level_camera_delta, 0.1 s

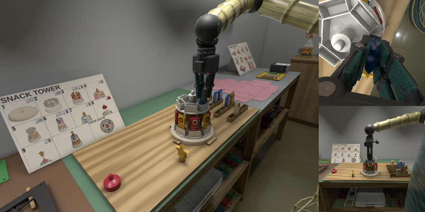R 159 244 622, 0 100 0, 69 0 -72, 16. Base. Camera 1246, -2 42 91, 100 5 0

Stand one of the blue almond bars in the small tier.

R500500500500500500510 B500500500
